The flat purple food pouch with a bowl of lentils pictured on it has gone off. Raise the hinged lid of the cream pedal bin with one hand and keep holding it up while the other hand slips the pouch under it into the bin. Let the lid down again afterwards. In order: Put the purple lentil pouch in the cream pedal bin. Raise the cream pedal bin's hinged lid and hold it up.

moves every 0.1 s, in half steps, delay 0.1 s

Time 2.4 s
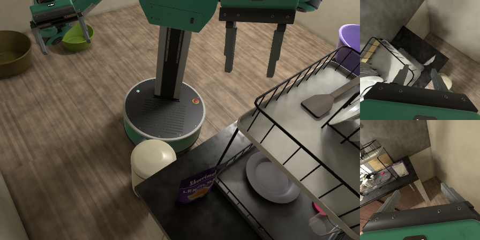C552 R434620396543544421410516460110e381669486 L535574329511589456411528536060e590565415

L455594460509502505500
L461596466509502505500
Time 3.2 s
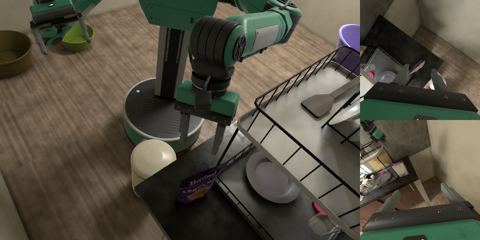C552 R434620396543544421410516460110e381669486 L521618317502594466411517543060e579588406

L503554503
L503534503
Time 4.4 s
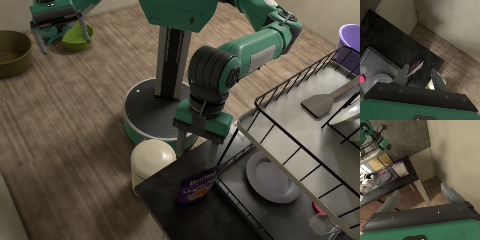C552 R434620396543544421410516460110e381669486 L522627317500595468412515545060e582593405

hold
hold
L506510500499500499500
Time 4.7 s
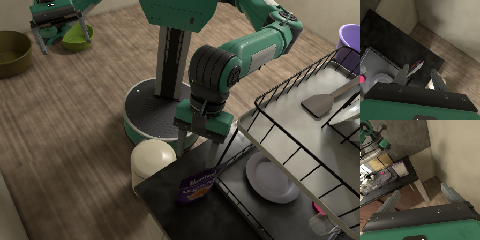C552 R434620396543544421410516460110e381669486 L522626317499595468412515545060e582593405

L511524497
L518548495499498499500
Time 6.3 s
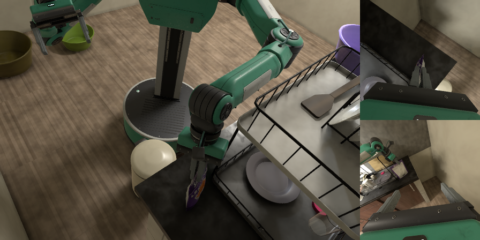C552 R434620396543544421410516460110e381669486 L527650317503594466411518543003e589605405

hold
hold
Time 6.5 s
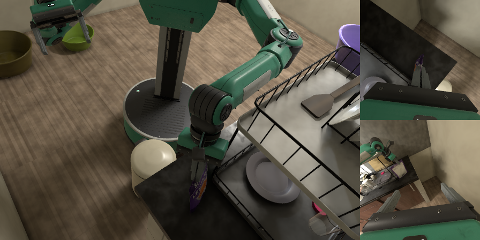C552 R434620396543544421410516460110e381669486 L527650316503594467411518543002e589605405

hold
R502506507501500499500 L502486504
R500516511503500497496 L497472506499500501500
R500532520507498493500 L481450517497500503500
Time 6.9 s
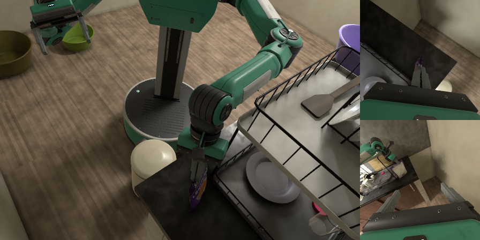C552 R434620396543545421410517460110e382670486 L527650316503594467411518543002e589604405

R502546527510498490496 L463438533494502503500
R502560532511498488500 L442442552493502504500
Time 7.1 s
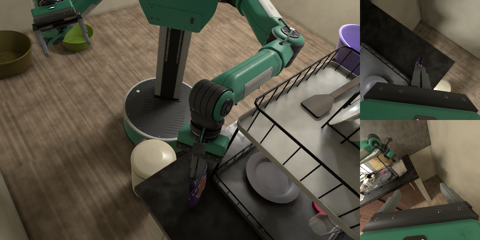C552 R434623398544545423410520460106e382672489 L526645318502594466411517543002e589602405

R504568534514498488497 L428458567492504506500
R505572535515500487500e523542557 L420474576492504506500
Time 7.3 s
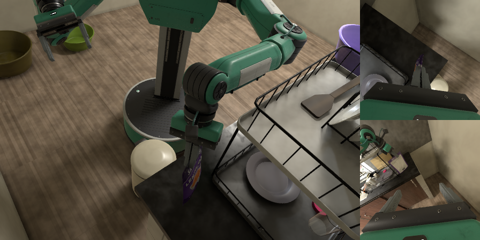C552 R434630401547546425412525461102e383675495 L520639323500593463411517543002e589600405

R508574535515500487496e527542559 L421484580492504506500
R509576534514500488500e530538562 L424498585490502507500
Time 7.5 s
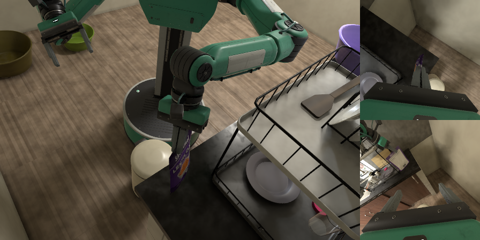C552 R435637404549548427413532462099e385680502 L511636330497592460412516544002e589599405

R511572532515500490497e527530559 L431506589490502507500
R514572532515500490500e527526556 L437518592493502507500
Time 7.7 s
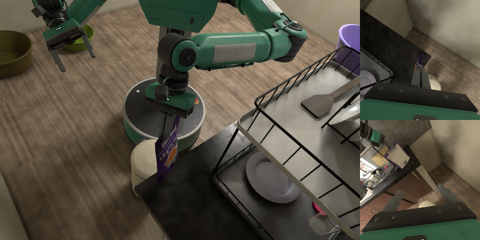C552 R435648409552550431415539464092e390686512 L501636341494589456411516544002e589599405

R515572531514500491496e528524554 L440526592494502506500
R516574529514500491500e530524553 L447534593494502506500
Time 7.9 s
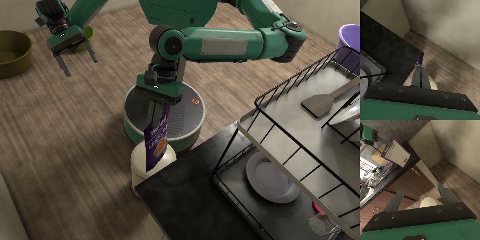C552 R436653411554551433416543466092e391687515 L496638348492588454411515544002e588600405

R516574529514500491496e530520550 L456540593494502506500
R519574529515500490500e530518550 L463548594496502504500
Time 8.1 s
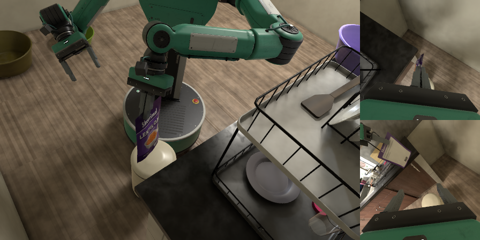C552 R438661414555553435418547468088e395690521 L489642358490587452411514544002e587601405

R519572529515500493497e529514547 L468554594497502503500
R519574526515502493500 L475558593497500503500
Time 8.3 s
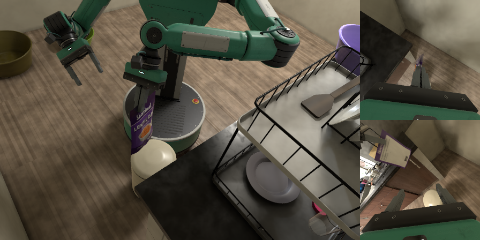C552 R440669417557554438420552471084e398692527 L485647368488586450412513545002e585604404

R519574526515502493496 L482564591497500503500
R522572526515500493500 L489568589499500504500
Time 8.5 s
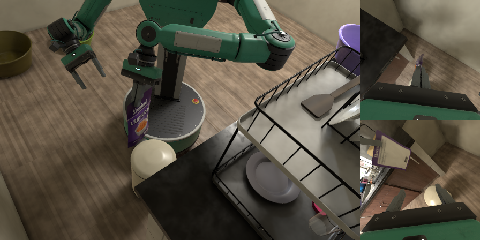C552 R441677420559556441421556475081e401693533 L482653378486585449411513545002e583607404

R525572526515500493497 L495572589
R525574526515502493500 L502574588
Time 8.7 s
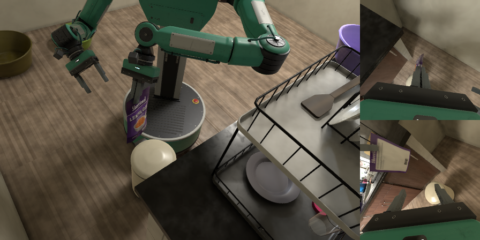C552 R443685423560557444423560478077e404694537 L481661387485584449411512545002e582612404

R523572525515502493496 L506574583501498501500
R525574523517500494500 L509576583
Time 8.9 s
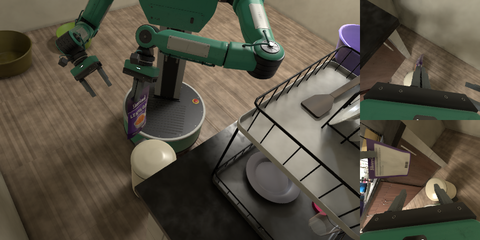C552 R446693425562558447425563482074e407695541 L481669396485584449411511545002e580617404

R526574522517500494497e527510518 L515578583
R526574522517502494500e530510518 L519580582501498501500
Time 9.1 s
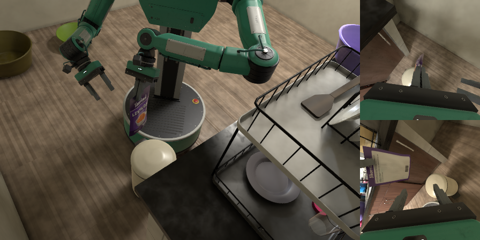C552 R448701428563560450426566486070e409695544 L481677405484584449411510544002e579623405

R527572523517502494496e527508515 L520578580
R527572523517500494500e523508511 L523578583503498500500
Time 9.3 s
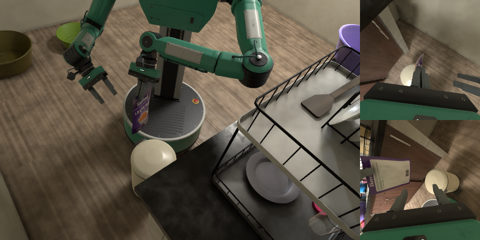C552 R451709430564561454428569490067e413696546 L483686413484584449410509544002e578629406

R526570522517500494497 L525576581503498497500
R527574521518500492500 L526578583503498497500e485558519
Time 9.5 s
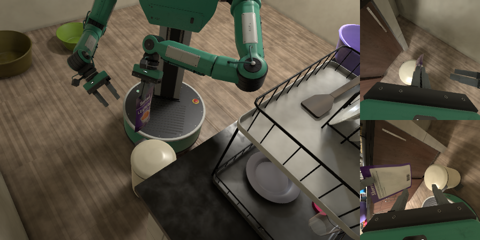C552 R454717432566562457430571495063e415697547 L485694421484585449410509543002e576636408

R527572521518500492496 L526574583504498498500e485558522
R530572520520500494500 L528572587504496498500e479558525
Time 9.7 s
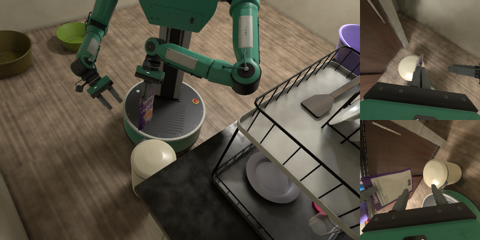C552 R457727435568563462432574501056e418698548 L488705432485585450410509542002e574645411

R530572520520500494497 L526568591e459538519
R529570519520500494500 L519560593501498499500e447528518
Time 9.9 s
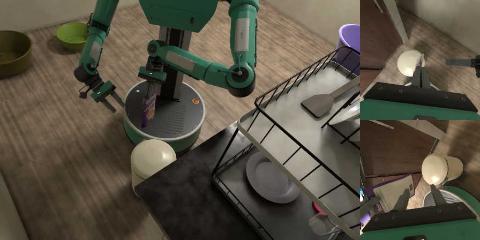C552 R460733437569564466434575505056e420699548 L490711439486586451409509541002e573648412

R526568519518500492500 L514552593501498496500e433520519
R523556516515500495500 L508538582e436524524
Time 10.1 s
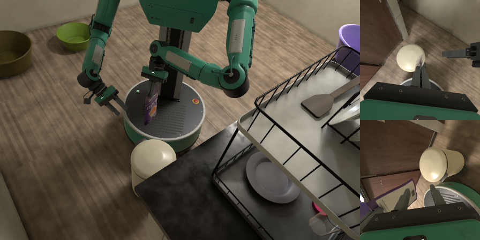C552 R463741439571564471436576510053e422700547 L493717449486586451409509541002e567651414

R519544512513500495497 L502524568500498497500e441518521
R514530508510500498500 L501514551e457514517
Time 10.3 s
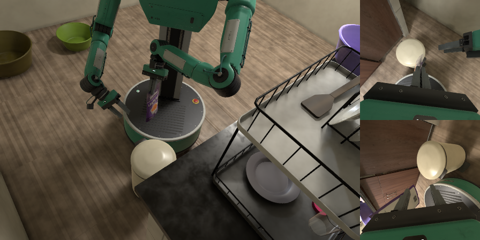C552 R465747441572564474437577515053e424700546 L493722457488586451409510540002e560654417

R509518505507500498500 L499504533500498500500e472508512
L500500514
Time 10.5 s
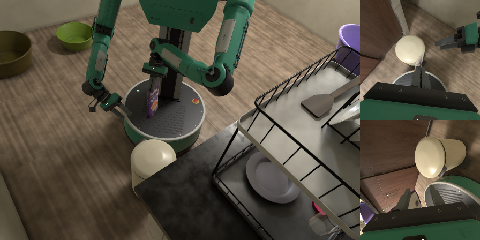C552 R467751441573564477438577518050e425701545 L493724463489586451409511540002e555655419

L500498506
R501498501
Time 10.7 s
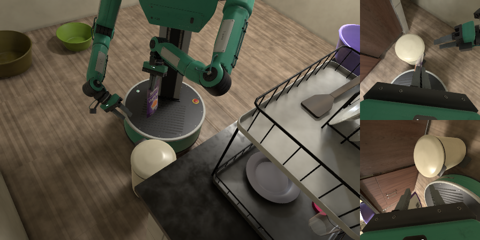C552 R467752442574564478439577519050e425701545 L493724465489586451409511539002e553656419

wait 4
R503498503 L500498500
hold
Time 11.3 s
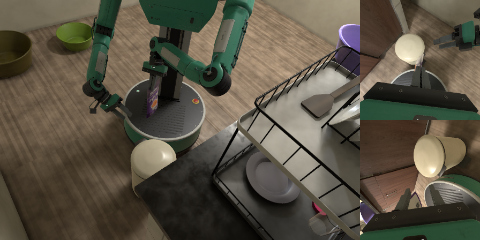C552 R467752442573564478439577519050e425701545 L493724465489586451409511539002e553656419

hold
hold
R500502500 L501502501
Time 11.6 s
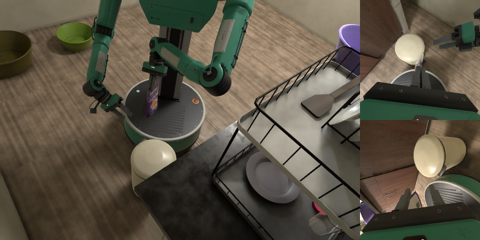C552 R467752442573564478439577519050e425701545 L493724465489586451409511539002e553656419

R500512500e500516497 L501514501e500516500
R501530501e501534499 L501530501e500532500
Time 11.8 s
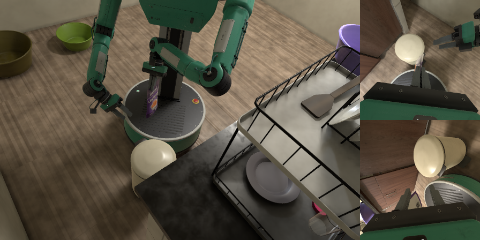C552 R467753442573564478439577519050e425701545 L493725465489586451409511539002e553656419

R501544501e501544499 L501542501e500544500
R501550501e500544497 L501548501e500546500
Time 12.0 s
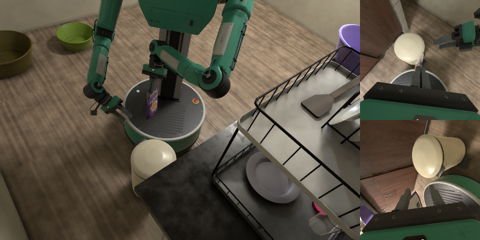C552 R467758442573564478439577519050e425707545 L493731465489586451409511539002e553662420

R501550501e500544497 L503550503e501546501
R501542501e501542499 L503542503e500542500
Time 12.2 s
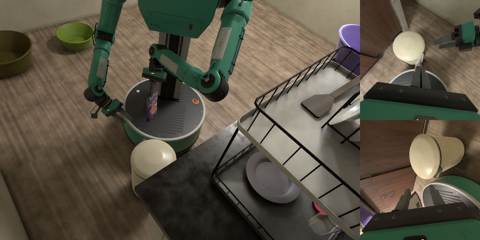C552 R467763442573564478439577519050e425709545 L493735465489586451409511539002e553665420

R501540501e501542499 L501538501e500540500
R501536501e499542499 L501534501e499538499
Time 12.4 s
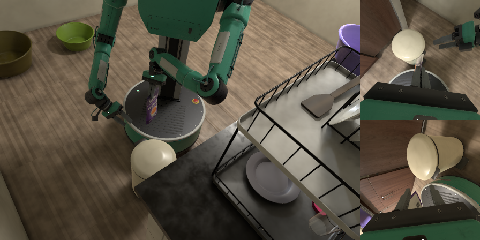C552 R467768442573564478439577519050e425716545 L493741465489586451409511539002e553671420

R501534501e499544499 L501534501e500540497
R500524500e497538500 L501522501e500532497
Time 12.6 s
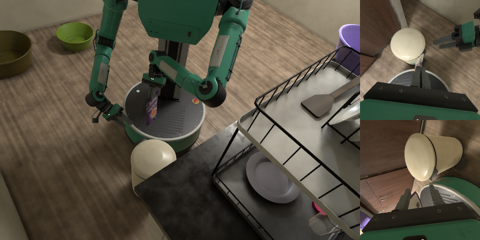C552 R467772442573564478439577519050e425720545 L493745465489586451409511539002e553676420

Re499520499 L503508500
hold
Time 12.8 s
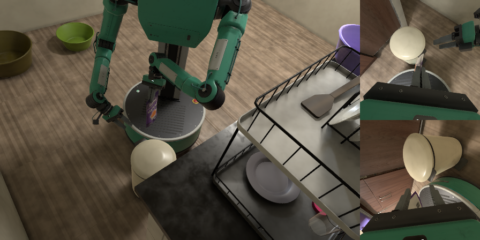C552 R467774442573564478439577519050e425722545 L493746465489586451409511539002e553677419

hold
hold
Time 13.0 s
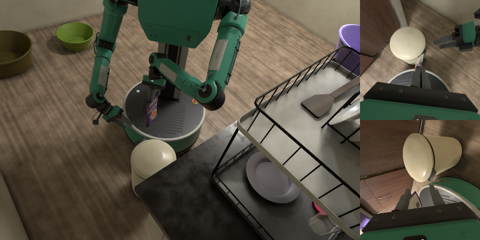C552 R467773442573564478439577519050e425723545 L493746465489586451409511539002e553678419

hold
R503506500497500494500
R504516501494500489497
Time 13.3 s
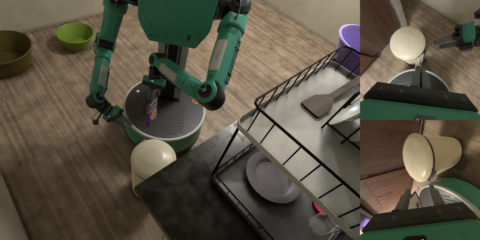C552 R467774442573564478439577519050e425723545 L493746465489586451409511539002e553678419

R504532504492500479500
R506544506491502469500
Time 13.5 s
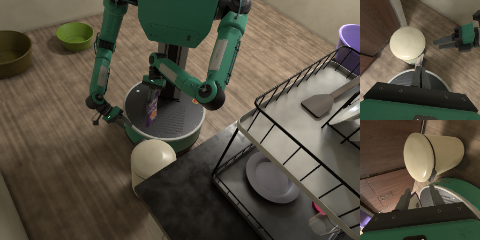C552 R467775442576561477442579517050e426723545 L493746465489586451409511539002e553678419

R507550504489502465500
R509552505488502464500
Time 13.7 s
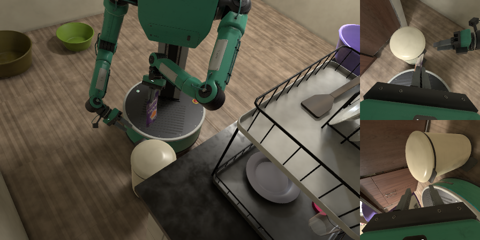C552 R468780442582551475451586515047e428724544 L493746465489586451409511539002e553678419

R509554503486502462500e537518452
R511556503486502462494e537520438
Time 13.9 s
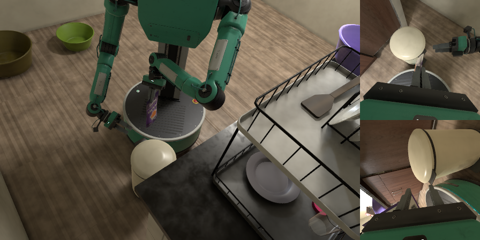C552 R469786443588539472463592512047e431725541 L493746465489586451409511539002e553678419

R518558501488500464500e532518420
R525556499489500465496
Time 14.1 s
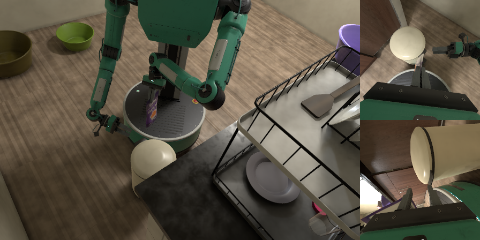C552 R469792443592524470477597507041e435727535 L493746465489586451409511539002e553678419

R534546494491502472500
R542536490494502480500
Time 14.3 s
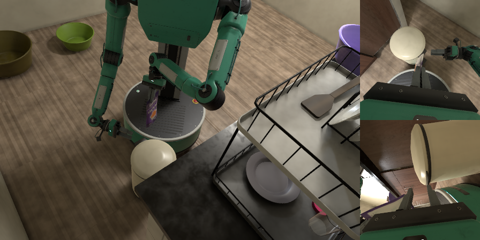C552 R473799443595507469493600502037e439729520 L493746465489586451409511539002e553678419

R544522489497500489500
R538510489498500496497
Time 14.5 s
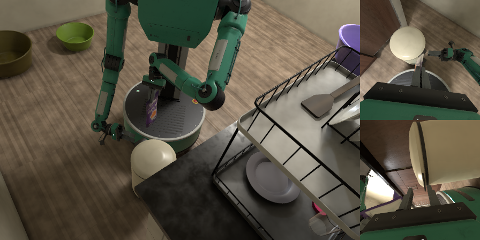C552 R477803442595500468500600500037e442730513 L493746465489586451409511539002e553678419

R528502494
R520500497
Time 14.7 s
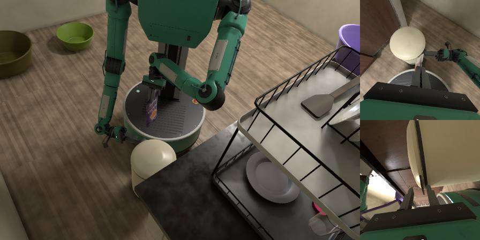C552 R480803441595499468501600500034e442730512 L493746465489586451409511539002e553678419

hold
hold
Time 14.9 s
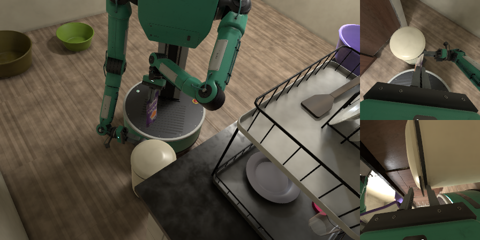C552 R483803440595499468501600500034e444730512 L493746465489586451409511539002e553678419

hold
R501498501500500500466
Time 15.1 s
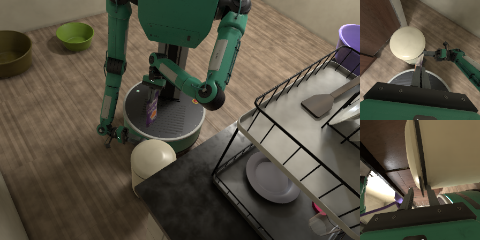C552 R483803440595500468500600500034e444730512 L493746465489586451409511539002e553678419

hold
hold
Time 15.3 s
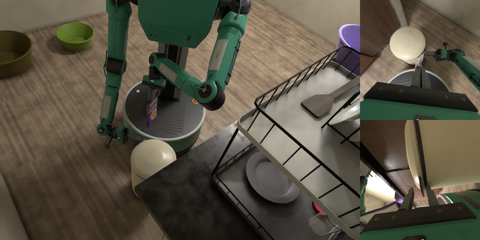C552 R483803440595500468500600500022e444730512 L493746465489586451409511539002e553678419

hold
hold
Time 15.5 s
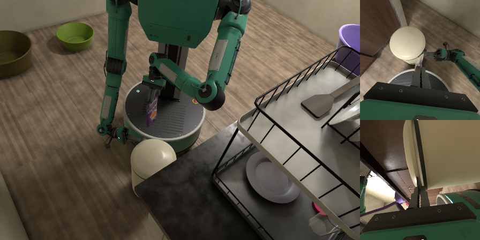C552 R483804440595500468500600500005e444730512 L493746465489586451409511539002e553678419

hold
hold
hold
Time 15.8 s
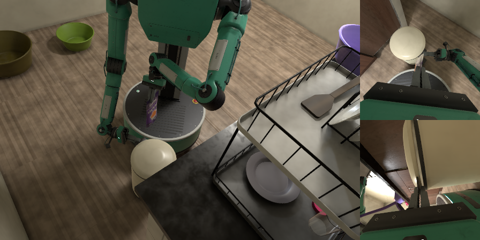C552 R483804440595500468500600501005e444730512 L493746465489586451409511539002e553678419

hold
hold
R500496500
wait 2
R500488500501500501509
R500476500506500506500
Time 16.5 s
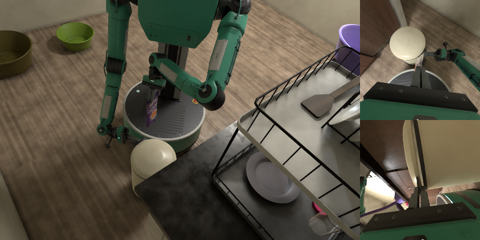C552 R483803440595501468500600501005e444730512 L493746465489586451409511539002e553678419

R501456499512500511500
R503440497519500515500e498498584
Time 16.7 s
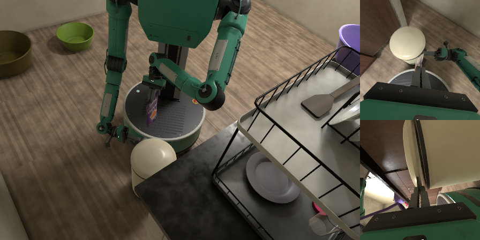C552 R483799440595506468495600506005e443730521 L493746465489586451409511539002e553678419

R507424493525500521500e491494582
R510416490529500522500e480490570
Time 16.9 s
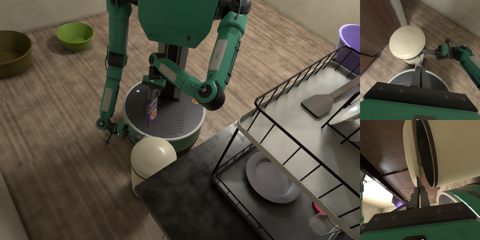C552 R483794439594513469491599512005e443730526 L493746465489586451409511539002e553678419

R512412484530500523500e473490549
R516416480530500523500e471492525
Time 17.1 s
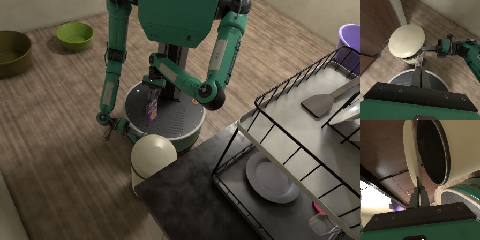C552 R485783437592527472480595526005e440728536 L493746465489586451409511539002e553678419

R521418475529500525500e472496501
R525418471529500525500e474498478
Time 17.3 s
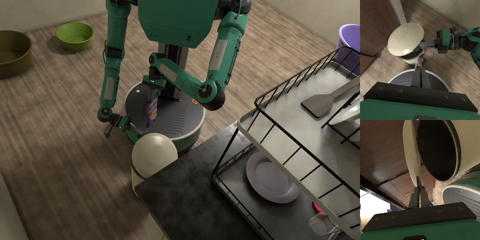C552 R487776435590536474474591533005e439728536 L493746465489586451409511539002e553678419

R529422467530500523500e481502457
R530424462530500523500e489506437
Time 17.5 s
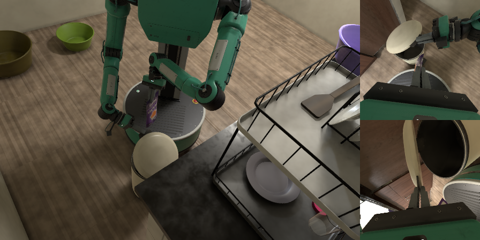C552 R491766430585548479464582545005e435728533 L493746465489586451409511539002e553678419

R534430458530498523500e498506418
R537432452530498523500e506504401
